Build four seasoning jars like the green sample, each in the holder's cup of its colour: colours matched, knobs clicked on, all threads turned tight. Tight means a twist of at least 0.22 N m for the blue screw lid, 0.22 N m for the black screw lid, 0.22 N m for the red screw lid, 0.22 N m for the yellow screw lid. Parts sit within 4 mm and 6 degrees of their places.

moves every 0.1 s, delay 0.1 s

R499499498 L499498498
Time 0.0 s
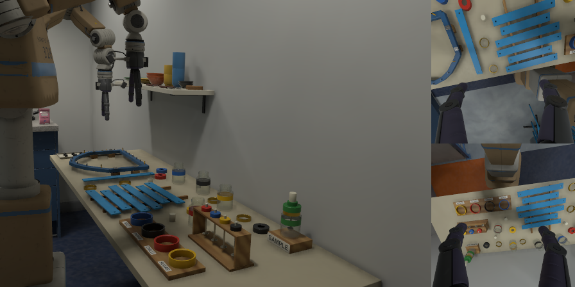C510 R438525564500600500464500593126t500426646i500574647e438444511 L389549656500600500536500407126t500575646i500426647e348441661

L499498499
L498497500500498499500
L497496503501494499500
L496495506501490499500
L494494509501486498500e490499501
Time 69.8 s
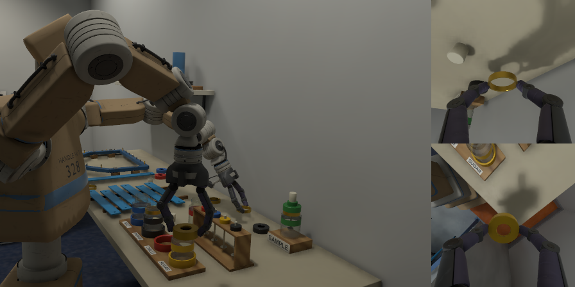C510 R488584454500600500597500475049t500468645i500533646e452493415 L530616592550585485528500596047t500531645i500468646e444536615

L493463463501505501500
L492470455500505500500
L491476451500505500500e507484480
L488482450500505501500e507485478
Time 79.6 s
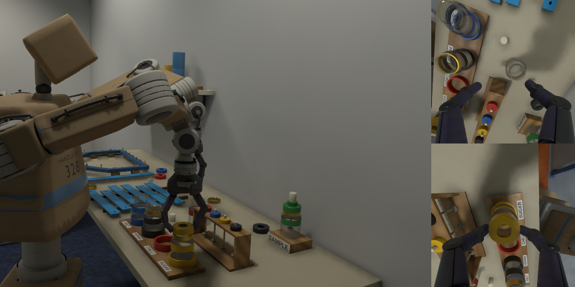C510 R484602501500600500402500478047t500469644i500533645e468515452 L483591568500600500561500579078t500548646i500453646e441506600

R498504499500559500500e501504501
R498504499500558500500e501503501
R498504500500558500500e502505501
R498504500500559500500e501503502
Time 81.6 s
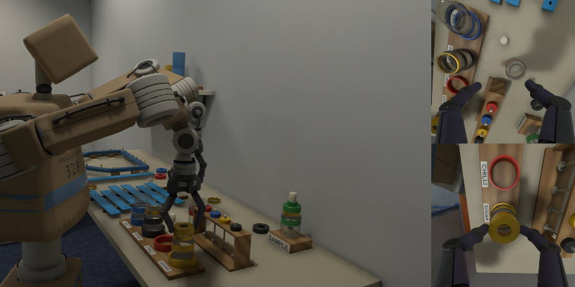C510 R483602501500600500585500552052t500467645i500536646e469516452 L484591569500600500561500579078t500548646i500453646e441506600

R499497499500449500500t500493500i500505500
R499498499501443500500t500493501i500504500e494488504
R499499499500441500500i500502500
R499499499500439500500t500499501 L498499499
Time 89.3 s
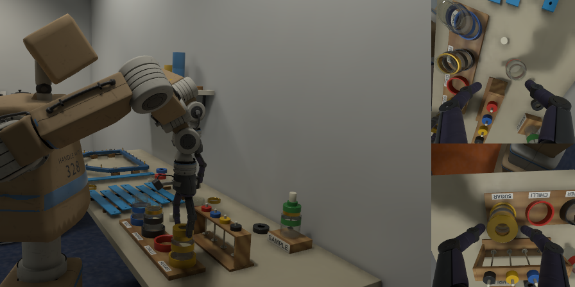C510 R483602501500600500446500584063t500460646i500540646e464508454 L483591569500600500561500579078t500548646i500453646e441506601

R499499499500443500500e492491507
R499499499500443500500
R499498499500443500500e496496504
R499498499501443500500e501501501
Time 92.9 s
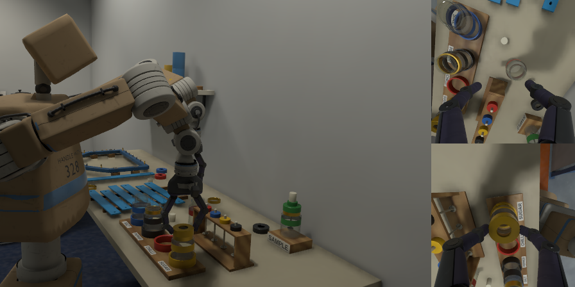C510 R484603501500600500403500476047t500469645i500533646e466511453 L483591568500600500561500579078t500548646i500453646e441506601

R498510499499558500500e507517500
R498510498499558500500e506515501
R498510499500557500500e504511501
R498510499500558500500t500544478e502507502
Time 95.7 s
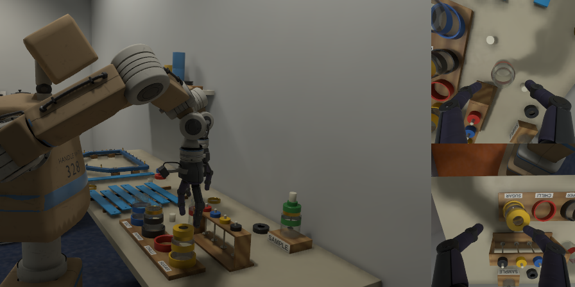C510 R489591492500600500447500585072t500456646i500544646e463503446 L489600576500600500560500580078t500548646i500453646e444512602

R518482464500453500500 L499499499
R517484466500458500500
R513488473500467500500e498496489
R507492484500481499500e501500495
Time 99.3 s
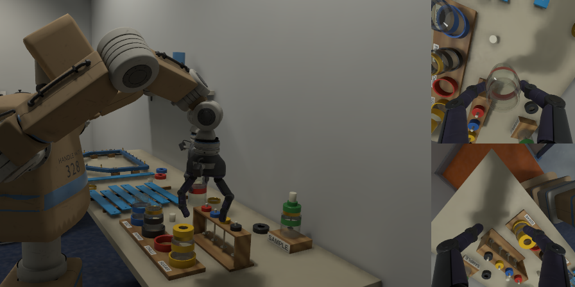C510 R498584476500600500403500526072t500456646i500544646e460496436 L489593574500600500560500580054t500535646i500465646e442508601

L484468464e493477475
L481482457e498487476
L480495453e504497476
L480506453e508503476
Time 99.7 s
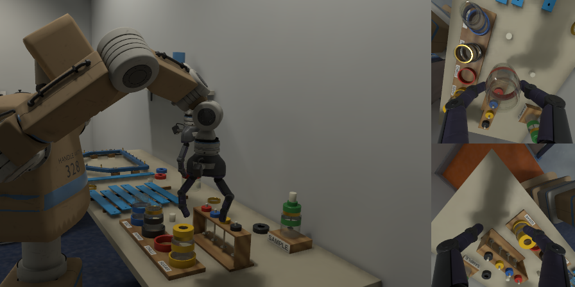C510 R498584476500600499403500526072t500456646i500544646e460496436 L483580559500600500560499580054t500535646i500465646e439498592

L480512454
L480517454
L480521457
L482527461
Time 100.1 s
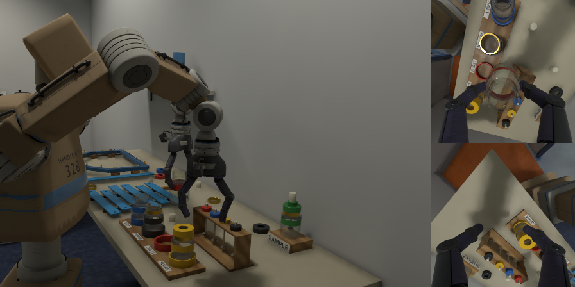C510 R498584476500600500403500526072t500456646i500544646e460496436 L476585539500600501560499580054t500535646i500465646e443500581

L484532466
L489535476
L493533487
L496520495
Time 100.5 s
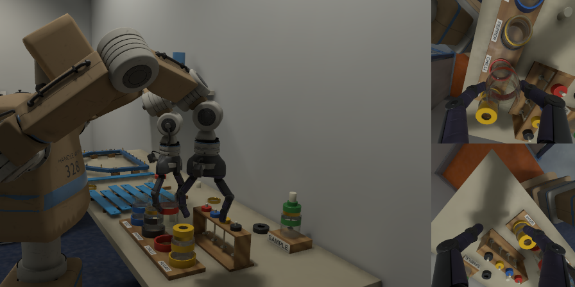C510 R498584475500600500403500526072t500456646i500544646e460496436 L470598525500600501560500580054t500535646i500465646e449509571

L498506500
hold
hold
hold
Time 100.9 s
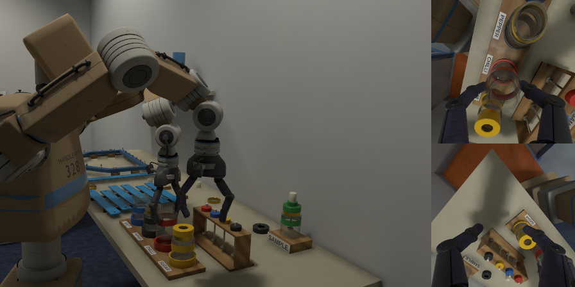C510 R498584475500600500403500526072t500456646i500544646e460496436 L470604523500600500560500580054t500535646i500465646e450513570

hold
L499497501
L499497502
hold
hold
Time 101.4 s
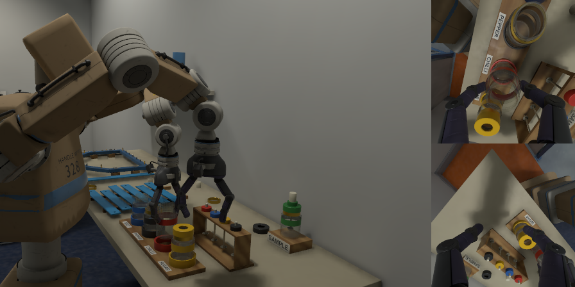C510 R498584475500600500403500526072t500456646i500544646e460496436 L470604524500600500560500580054t500535646i500465646e450513570

hold
L499503500
L500507500499500501500
L500510500
L500511501
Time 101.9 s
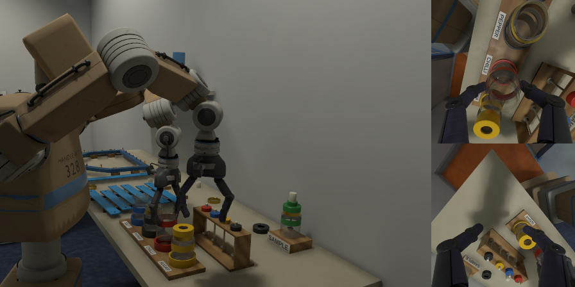C510 R498584475500600500403500526072t500456646i500544646e460496436 L470605523499600500560501580054t500535646i500465646e451514570

L499514501
L499514501e502507496
L498509500e501504496
hold
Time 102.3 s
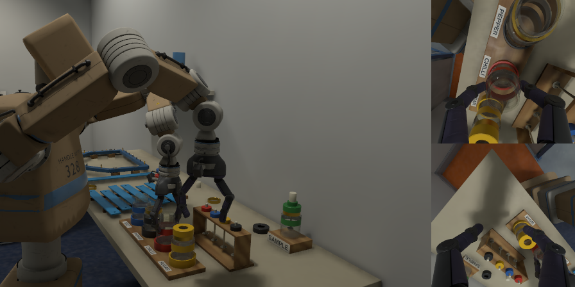C510 R498584475500600500403500526072t500456646i500544646e460497436 L470612524499600499560501580054t500535646i500465646e452518570

hold
L499499501
Lt500474493i500538487
Lt500491499i500514498
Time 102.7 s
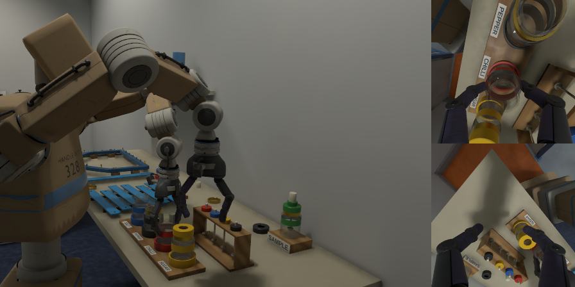C510 R498584475500600500403500526072t500456646i500544646e460496436 L470612523499600499560501580054t500535645i500465646e452518569

L499498501t500501500i500499500
Lt500503500i500497500
L499495501t500505500i500496500
L499482500t500508500i500494500
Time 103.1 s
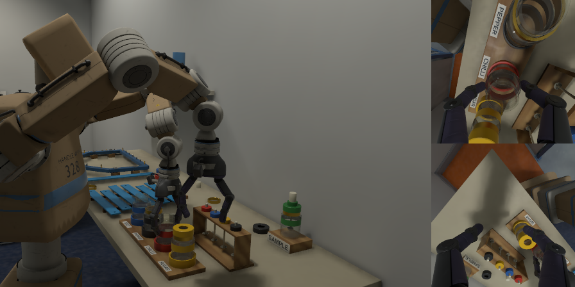C510 R498584475500600500403500526072t500456646i500544646e460497436 L470612524499600499560501580060t500538646i500462646e452518569

L499466502500499499500t500506500i500494500
L501458513501493497500t500503500i500497500
L505458526501487495500
L509471540500486495500
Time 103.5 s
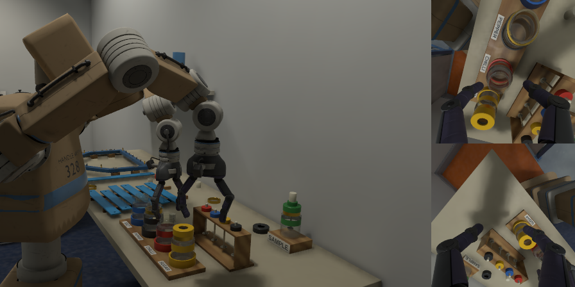C510 R498584475500600500403500526072t500456646i500544646e460496436 L471598527502600500554499584071t500544646i500456646e449510573

L512485550500488496500
L514497556500490497500
L514503556500492497500e491502542
L513508556500492497500
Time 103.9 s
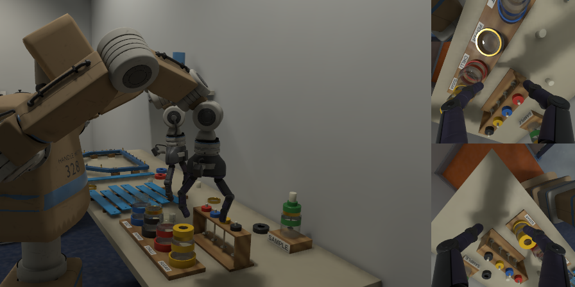C510 R498584476500600500403500526072t500456646i500544646e460497436 L476593548508600500539497592071t500544646i500456646e445506590

L513510555500492496500
L513511554500492496500
L513512554500491496500
L513511553500491496500
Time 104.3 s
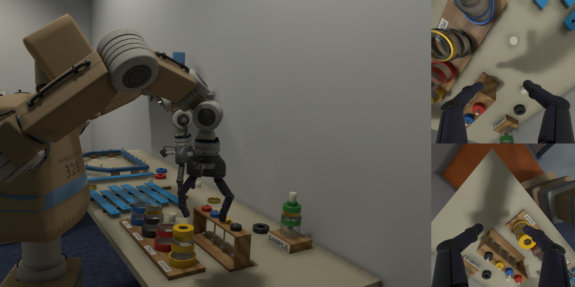C510 R498584476500600500403500526072t500456646i500544646e460497436 L482598572513599501528496596071t500544646i500456646e440510607

L513511553500491496500e487511526
L513511553500491496500
L514510553500492496500
L514511553500493497500
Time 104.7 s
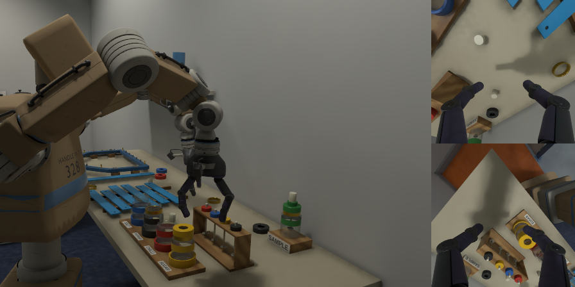C510 R498584476500600500403500526072t500456646i500544646e460497436 L488604595518598502515495599071t500544646i500456646e433515620

L514511553500493497500
L514512553499493496500
L513513552499493496500e496521512
L515515550499492496500e499525509
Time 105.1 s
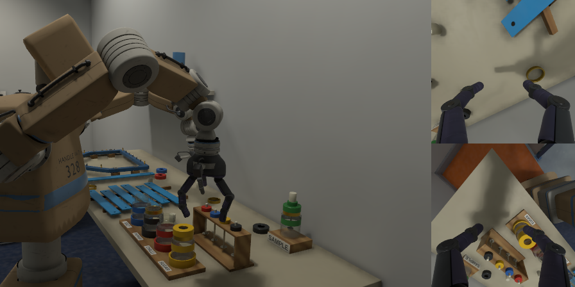C510 R498584476500600500403500526072t500456646i500544646e460497436 L493609618522598502505497600071t500544646i500456646e428521628

L515518549499491495500
L514522539499490495500
L512523528499489495500
L508515514499493496500
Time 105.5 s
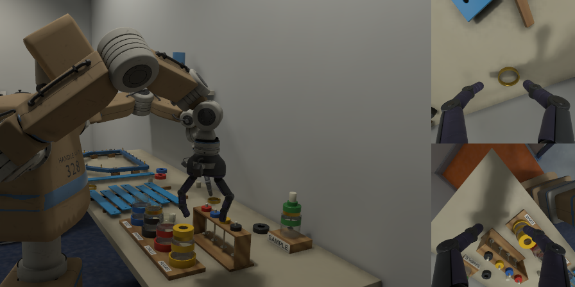C510 R498584476500600499403500526072t500456646i500544646e460497436 L499618638527596503491499600071t500544646i500456646e428531631

L503504503500497497500
hold
hold
hold
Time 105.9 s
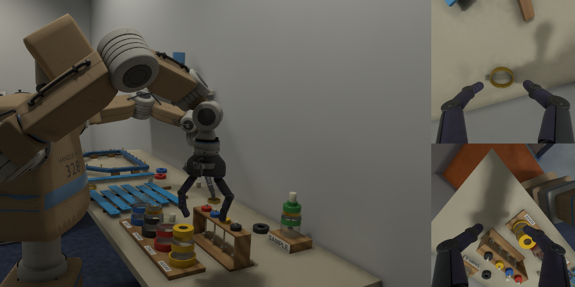C510 R498584476500600499403500526072t500456646i500544646e460496436 L501621640529595504486500599071t500544646i500456646e428534631

hold
L499498497
L499498495
hold
hold
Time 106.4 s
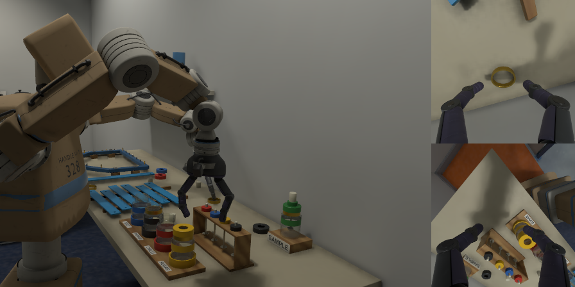C510 R498584476500600499403500526072t500456646i500544646e460497436 L501621639530595504486500599071t500544646i500456646e428534631

hold
L501505500
L503512501
L503515501
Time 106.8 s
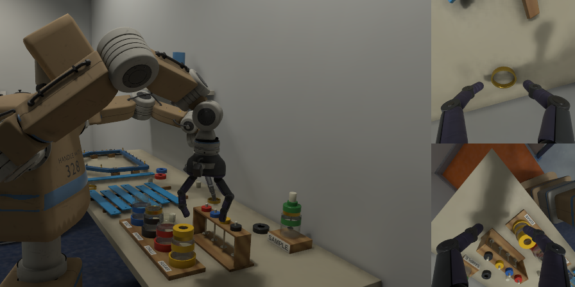C510 R498584476500600499403500526072t500456646i500544646e460497436 L502623640530595504487500599071t500544646i500456646e429535631

L503512500500500500500
L501506499
hold
hold
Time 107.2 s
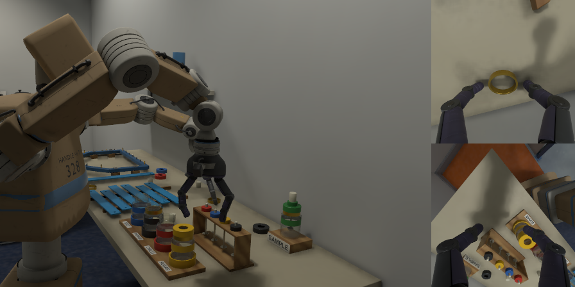C510 R498584476500600499403500526072t500456646i500544646e460497436 L503628640529596504487500599071t500544646i500457646e432539629

hold
Lt500488500i500512500
hold
Lt500488500i500512500
Lt500499500i500503500
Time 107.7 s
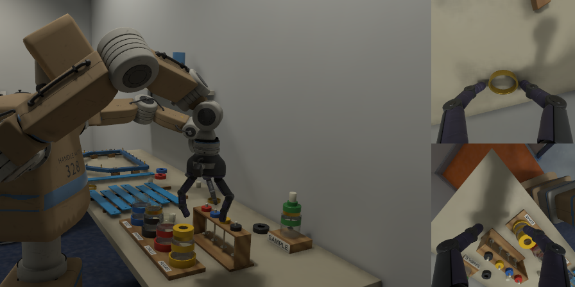C510 R498584476500600499403500526072t500456646i500544646e460497436 L503628640529595504487500599056t500536646i500463646e431539629

Lt500491498i500513497
Lt500482495i500527493
Lt500475492i500535488
hold
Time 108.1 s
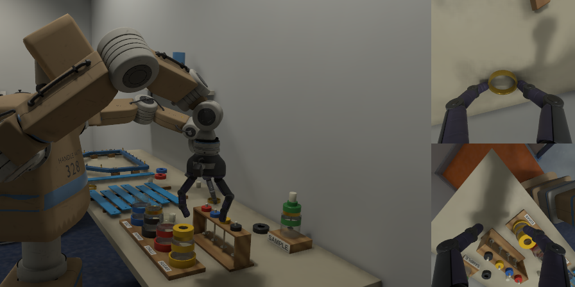C510 R498584476500600499403500526072t500456646i500544646e460497436 L503628640529595504486500599048t500532645i500467646e432539629

L497490497500501500500t500475492i500535488
L493475493500502500500
L489465483500504500500
L484466469500505501500
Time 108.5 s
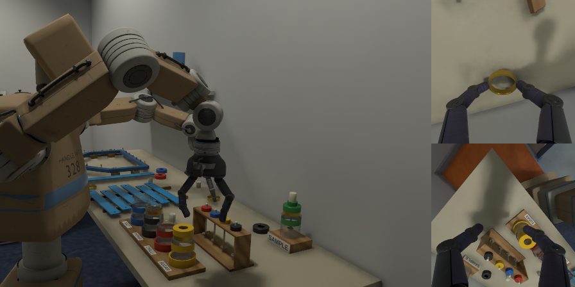C510 R498584476500600499403500526072t500456646i500544646e460497436 L502623639530595503488500599047t500531645i500467646e430536630

L482472458500505501500
L482477451500505501500
L482481449500505501500e500487497
L483484448500504501500e504488494
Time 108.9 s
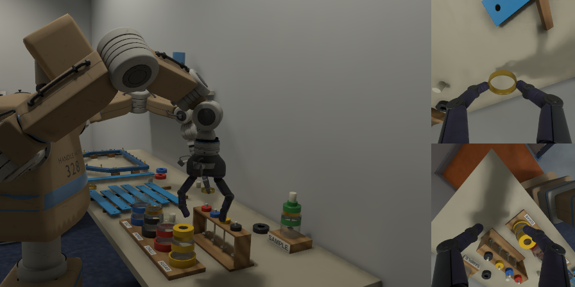C510 R498584476500600499403500526072t500456646i500544646e460497436 L497613626530596502494500600047t500531645i500467646e424529633

L483485447499503500500e508488490
L484487447499504501500
L483487447499504501500
L484487446499504501500
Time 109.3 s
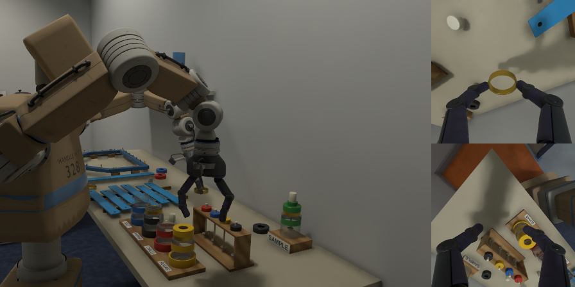C510 R498584476500600499403500526072t500456646i500544646e460497436 L490606602529596500501500600047t500531645i500467646e426524630

L484488447500505501500
L484488447500505500500
L484488448500505500500e519486471
L484488447499504500500e519486468
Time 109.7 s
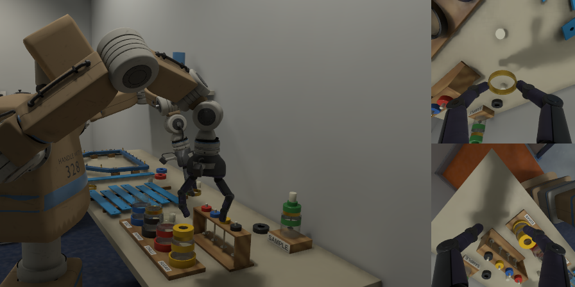C510 R498584476500600499403500526072t500456646i500544646e460497436 L484601579529596498507500600047t500531645i500467646e434519622

L484488448499504501500e518486465
L484488448499504501500e515482460
L484488449500504500500e511479457
L484489449500504500500e509483456
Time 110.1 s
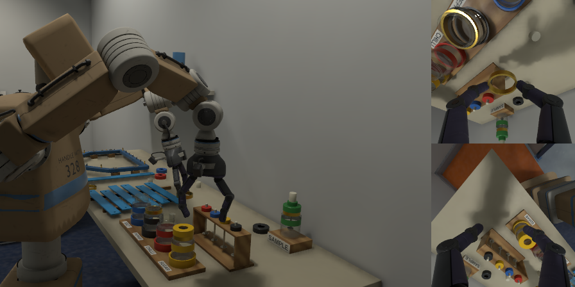C510 R498584476500600499403500526072t500456646i500544646e460496436 L479597557529596496513500599047t500531645i500467646e442512606

L484491448499504500500e508489455
L484494447499504500500
L485500453499505500500
L488509463499506500500
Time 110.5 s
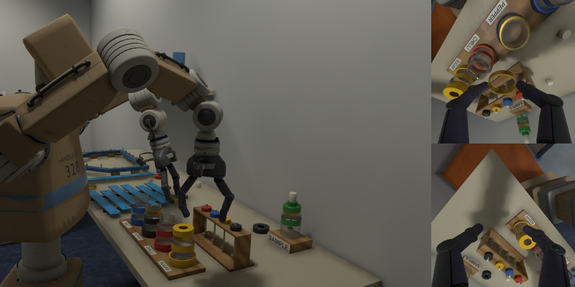C510 R498584476500600499403500526072t500456646i500544646e460497436 L473593535529596495519500598047t500531645i500467646e446505587

L492511475499506500500
L496505490
L498500499
hold
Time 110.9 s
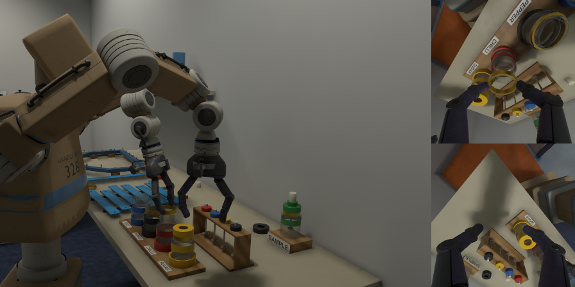C510 R498584475500600500403500526072t500456646i500544646e460497436 L470597523528596492525500597047t500531645i500467646e448508577

hold
hold
hold
L499499502
L499499503
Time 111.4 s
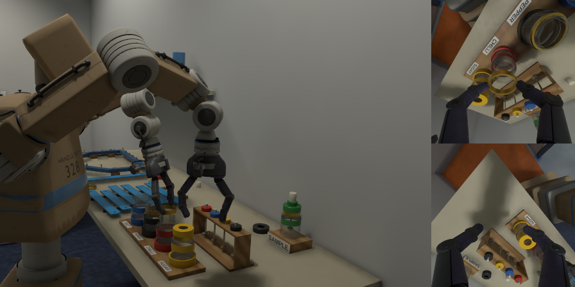C510 R498584475500600500403500526072t500456646i500544646e460497436 L470597523528596492525501597047t500531645i500467646e448508577

hold
L498499501
hold
hold
L499502500
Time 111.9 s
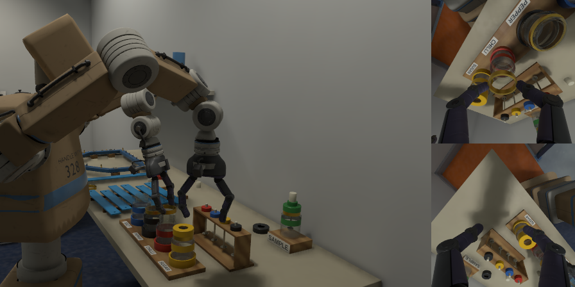C510 R498584475500600500403500526072t500456646i500544646e460497436 L470597524528596492525501597047t500531645i500467646e448508578

L499505500501500499500
L499507501
L499508501
L498510501
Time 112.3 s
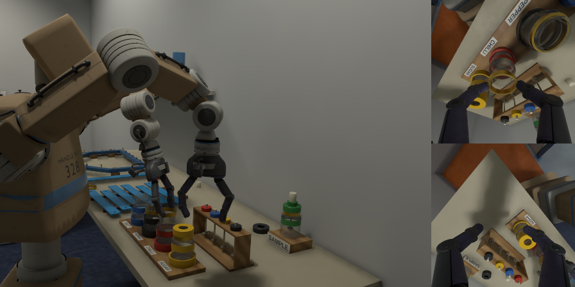C510 R498584475500600500403500526072t500456646i500544646e460497436 L470600524529595493525500597047t500531645i500467646e449509577

L499512500
L499513500
L499512500
L498507500
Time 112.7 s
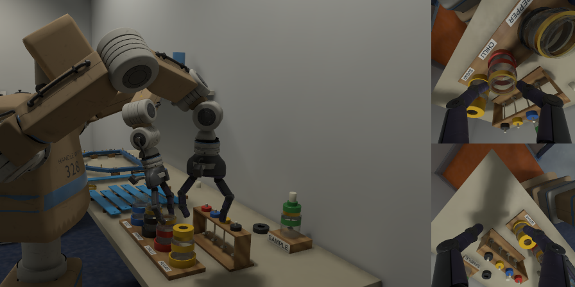C510 R498584475500600500403500526072t500456646i500544646e460497436 L470605524529595493525500597047t500531645i500467646e450513576

hold
hold
hold
R499499500500486500500e503504501 L499499501t500482495i500528492
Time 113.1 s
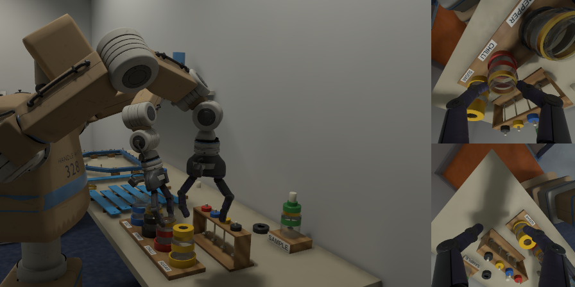C510 R498584475500600500403500526072t500456646i500544646e460497436 L470606524529595493525500597047t500531645i500467646e451514575

R499499500500471500500 Lt500494499i500510499
R499499500500459500500e502503501 Lt500501500i500499500
R498498500500456500500 L498496501t500503500i500497500
R498499500500461500500 L495483502500500501500t500504500i500495500
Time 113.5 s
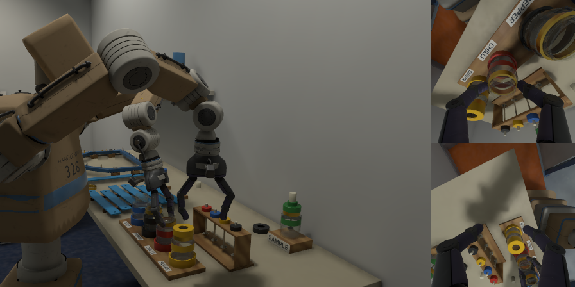C510 R498584475500600500400500490072t500456646i500544646e460497436 L470606524529595493525500597049t500532645i500466646e451514576

R498499500500472500500e503503501 L493470505500498502500t500511500i500491500e490479510
R498499501500486500500 L499466518500494505500t500509500i500493500e489478522
R499499501500496500500 L509471533500490508500e490487534
L516483545500489509500e492497541
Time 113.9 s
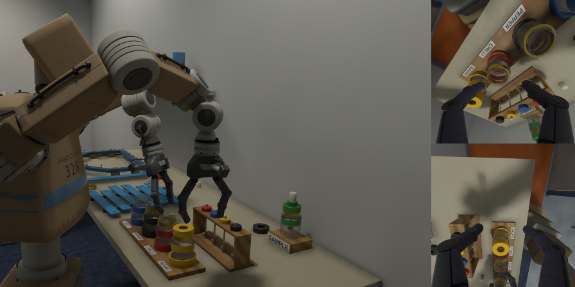C510 R498584475500600500413500450072t500456646i500544646e460497435 L469595529525597494520501598068t500542645i500458646e448507580

R499499501500500500500 L518495550500491508500t500500501e493504540
L518501551500493506500t500500501i500500501
L517505551501494504500
L517507551501495504500
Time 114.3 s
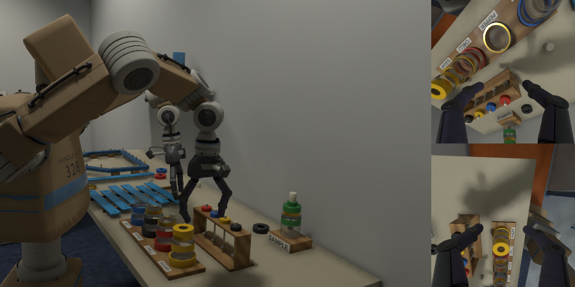C510 R498584476500600500414500450072t500456646i500544646e460497435 L476594550514599495507504600069t500543646i500457646e443508598

L517509551501494504500
L517512550501493505500
L517515548502492505500
L513520537503491506500
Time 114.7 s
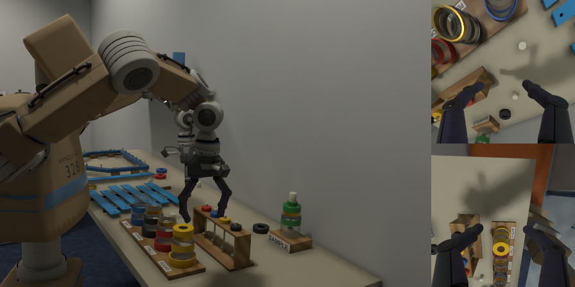C510 R498584476500600500413500450072t500456646i500544646e460497435 L482598570508600497499503600069t500543646i500457647e440513609

L509522526503491506500e510513493
L505514513502494504500e508508492
L501504504e504503495
hold
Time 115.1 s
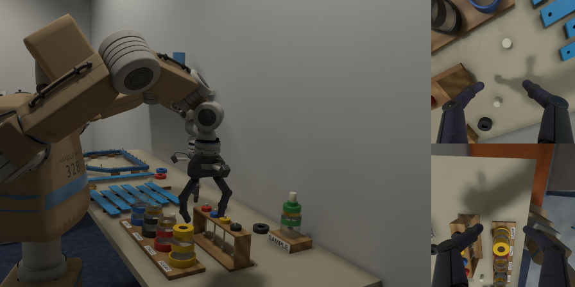C510 R498584476500600500413500450072t500456646i500544646e460497435 L487606583500600500487500599069t500543646i500457647e443518609

hold
hold
hold
L499499498
L499499497
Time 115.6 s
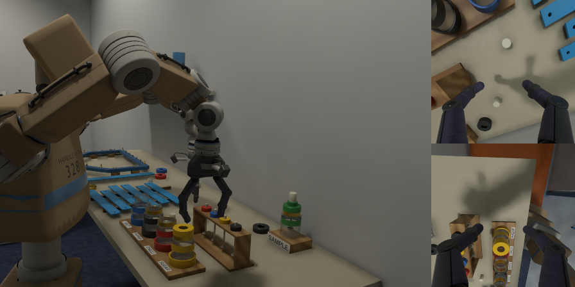C510 R498584476500600500413500450072t500456646i500544646e460497435 L486606583500600500487500599069t500543646i500457647e443518609

hold
hold
hold
B500500502
B501501510
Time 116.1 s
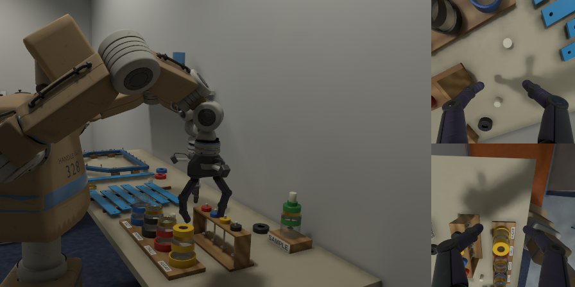C510 R498584476500600500413500450072t500456646i500544646e460497435 L486606582500600500487500599069t500543646i500457647e443518609

B502503521
B504505533
B505507543
B506508553
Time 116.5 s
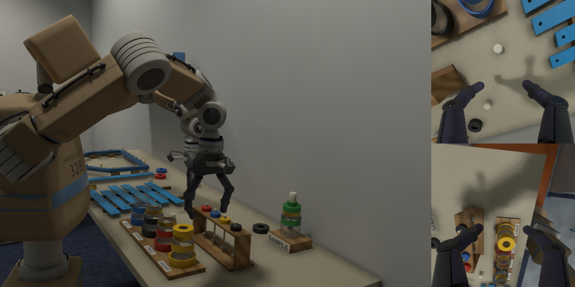C510 R501584485500600500417500444072t500456646i500544646e465497441 L481606590500600500480500598069t500543646i500457647e437518613

B506510561
B507511569
R498498500 B507512575
B508512579
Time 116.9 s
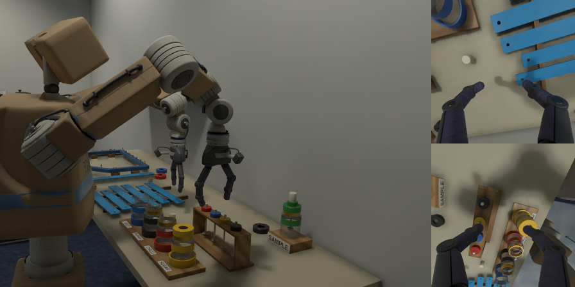C510 R504584512500600500429500429072t500456646i500544646e476497460 L465606611500600500462500592069t500543646i500457647e419518625

B508512579
B508513579
B508513579
B508512576
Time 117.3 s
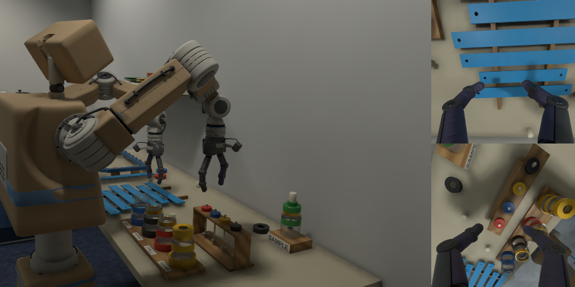C510 R501584545500600500448500415072t500456646i500544646e486497488 L440606633500600500441500581069t500543646i500457647e392518635

B507511571
B506510564
B505509557
B505507547
